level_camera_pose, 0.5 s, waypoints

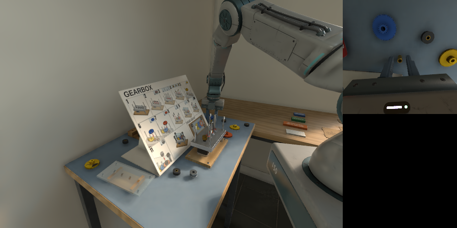R 215 360 802, -1 100 0, 91 0 -41, 30. Base. Camera 1231, -1 37 93, 100 1 0
R554590450499600500591500459030 B500500500

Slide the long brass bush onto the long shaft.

R554590450499600500591500459000
